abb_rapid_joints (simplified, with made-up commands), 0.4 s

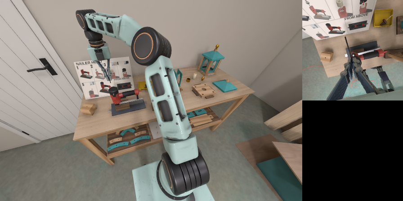R joints 1 42 45 56 -28 91 -147, 586 204 267, 0 0 -100, 2 -100 0, 3. Torso joints 282. Base. Camera -4 111 619, 66 -20 -72, -30 -96 0
MoveAbsJ [1.2,41.8,44.7,56.1,-27.9,91.1,-146.5], v10, fine, tool0;
g_MoveTo 3.0;
Set_torso [281.6];
Set_base [0.0,0.0,0.0];

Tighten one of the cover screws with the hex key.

MoveAbsJ [1.7,42.1,44.6,57.0,-27.9,90.0,-146.5], v20, fine, tool0;
g_MoveTo 0.0;
Set_base [0.1,0.1,0.0];
